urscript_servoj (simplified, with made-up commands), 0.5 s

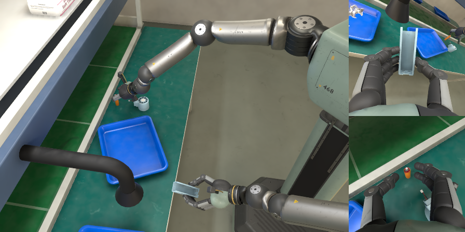R joints 76 60 -123 50 -37 -26 -105, 536 -808 87, 19 -72 -67, -97 -26 0, 33, tips 0 -27 145, 23 24 146, 0 24 146, -23 100 132. L joints 83 15 -128 92 14 -21 -156, 594 -148 162, 49 -74 -46, -68 -65 33, 27, tips 0 23 145, 23 -22 147, 0 -22 147, -23 -21 147. Torso joints 779. Camera 940 223 1081, -40 -55 -73, -81 58 1
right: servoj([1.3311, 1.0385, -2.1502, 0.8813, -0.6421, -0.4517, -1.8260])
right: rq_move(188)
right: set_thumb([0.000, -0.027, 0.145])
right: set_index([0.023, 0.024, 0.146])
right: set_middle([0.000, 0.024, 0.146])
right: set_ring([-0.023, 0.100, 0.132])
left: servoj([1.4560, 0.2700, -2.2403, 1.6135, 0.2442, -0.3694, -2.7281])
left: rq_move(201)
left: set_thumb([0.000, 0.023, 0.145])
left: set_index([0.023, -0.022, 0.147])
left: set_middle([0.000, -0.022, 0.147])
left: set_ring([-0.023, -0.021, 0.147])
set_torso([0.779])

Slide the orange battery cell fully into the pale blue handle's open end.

right: servoj([1.2001, 0.9245, -2.1357, 0.6211, -0.5708, -0.3105, -1.8411])
right: rq_move(218)
right: set_thumb([0.000, -0.020, 0.144])
right: set_index([0.023, 0.015, 0.146])
right: set_middle([0.000, 0.015, 0.147])
right: set_ring([-0.023, 0.103, 0.129])
left: servoj([1.4562, 0.2707, -2.2405, 1.6151, 0.2452, -0.3701, -2.7291])
left: rq_move(230)
left: set_thumb([0.000, -0.020, 0.118])
left: set_index([0.023, 0.006, 0.136])
left: set_middle([0.000, 0.006, 0.135])
left: set_ring([-0.023, 0.006, 0.136])
